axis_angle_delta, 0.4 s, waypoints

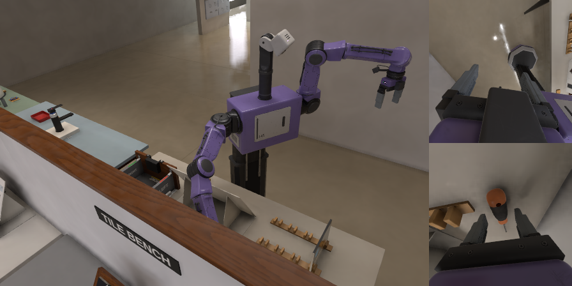R 488 -537 36, -39 -23 -89, 51 -86 0, 60. L 346 466 498, 0 0 -100, 0 -100 0, 94. Base. Camera 1185 -698 1157, -78 29 -56, 39 92 -6

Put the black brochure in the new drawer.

right position: 0.0 0.0 -1.8; rotation: -0.18 -0.87 0.47 0.1
left position: 0.0 0.0 0.0; rotation: 0.31 -0.95 -0.01 0.1
base: 0.0 0.0 0.0
